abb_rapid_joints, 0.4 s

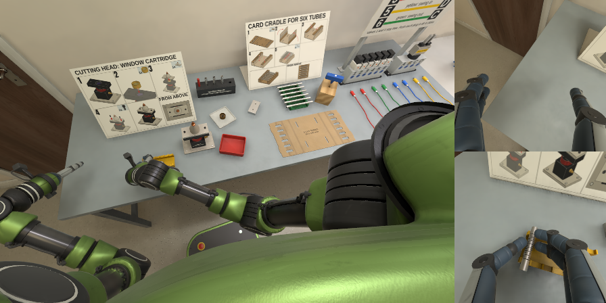R joints -52 10 96 5 -54 109, 501 208 40, 73 5 -68, 20 -97 14, 11, tips 0 -14 143, 12 15 145, -12 14 145. L joints 47 3 120 55 -101 72, 493 471 122, 60 21 -77, 35 -94 2, 126, tips 0 75 145, 12 -74 147, -12 -74 147. Torso joints 619. Base. Camera 92 -18 755, 43 -15 -89, -32 -95 0
T_ROB_R: MoveAbsJ [-52.0,9.8,95.8,5.0,-53.6,108.6], vmax, fine, tool0;
T_ROB_R: g_MoveTo 11.4;
T_ROB_R: Set_thumb [0.0,-14.0,143.4];
T_ROB_R: Set_index [11.5,14.8,145.1];
T_ROB_R: Set_middle [-11.5,14.0,145.3];
T_ROB_L: MoveAbsJ [46.7,3.4,119.7,54.5,-100.8,71.6], vmax, fine, tool0;
T_ROB_L: g_MoveTo 126.1;
T_ROB_L: Set_thumb [0.0,75.2,145.4];
T_ROB_L: Set_index [11.5,-74.1,146.5];
T_ROB_L: Set_middle [-11.5,-74.1,146.5];
Set_torso [619.0];
Set_base [0.0,0.0,0.0];

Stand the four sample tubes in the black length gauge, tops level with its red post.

T_ROB_R: MoveAbsJ [-52.0,9.7,95.1,5.1,-52.8,108.5], vmax, fine, tool0;
T_ROB_R: g_MoveTo 16.9;
T_ROB_R: Set_thumb [0.0,-17.6,145.3];
T_ROB_R: Set_index [11.5,17.0,146.2];
T_ROB_R: Set_middle [-11.5,16.4,146.4];
Set_base [0.0,-0.1,0.0];
